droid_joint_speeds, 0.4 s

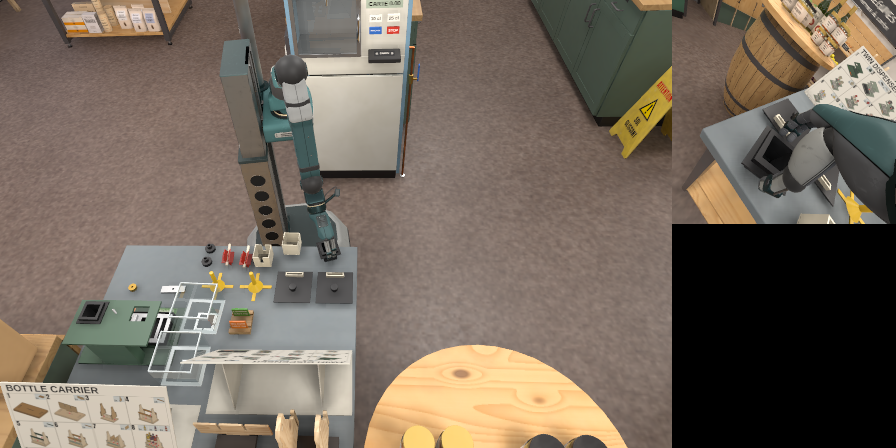R joints 81 46 116 -20 0, 159 -524 823, 0 -2 -100, 16 -99 2, 69, tips 15 5 124, 24 89 126, 6 89 125. Torso joints 664. Base. Camera 158 -1478 2067, 2 64 -76, 99 -9 -5

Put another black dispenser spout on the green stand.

[0.00, 0.00, 0.00, 0.00, 0.00, 0.42, 0.001, 0.013, 0.000, 0.000, -0.011, 0.000, 0.001, -0.007, 0.000, 0.000, 0.000, 0.000, 0.000]
